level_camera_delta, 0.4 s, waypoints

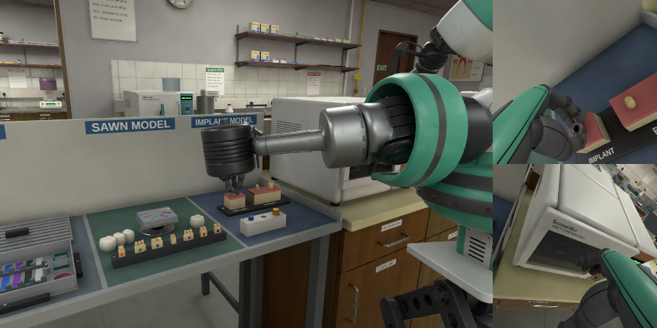R 456 78 932, 0 100 0, -14 0 99, 96, tips 15 -12 123, 21 106 124, 4 106 125, -13 107 122, -28 104 102. L -31 336 999, 1 100 -1, 57 -2 -82, 13, tips 15 -32 124, 25 -59 125, 6 -61 125, -10 -41 57, -21 -41 52. Base. Camera 411, 0 24 97, 100 -2 0

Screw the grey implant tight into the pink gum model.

R500500501t500500500 L500500500502587499487t501480493i498510496m500510496r499498499l500500500 B500499500
